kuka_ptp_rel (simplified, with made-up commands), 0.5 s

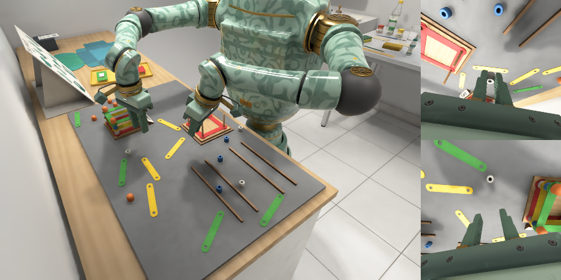R joints 102 17 -96 72 -118 104 16, 573 -84 98, -1 0 -100, 12 -99 0, 33. L joints 97 37 -90 110 111 -80 20, 480 63 108, 10 -36 -93, 97 25 0, 14. Torso joints 280. Base. Camera 858 525 550, -54 -56 -63, -71 70 -2

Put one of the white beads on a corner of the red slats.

R: PTP_REL {A1 -2.96, A2 -8.48, A3 -1.97, A4 -22.19, A5 2.27, A6 -2.88, A7 -17.43}
L: PTP_REL {A1 -0.30, A2 -3.35, A3 0.04, A4 7.55, A5 1.50, A6 -1.33, A7 -3.57}
L: GRIP(8.2)
